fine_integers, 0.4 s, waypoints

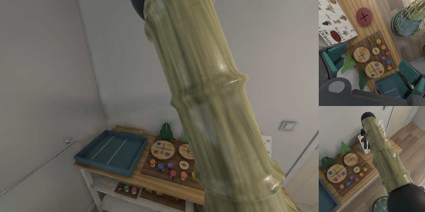R 459 -592 555, -3 0 -100, -4 100 0, 111. Camera 130 -44 828, 81 -43 -40, -47 -88 0
45933,-59198,55516,652,-31085,3,11110

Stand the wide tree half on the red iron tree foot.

58285,-57359,48370,3698,-29327,454,3493
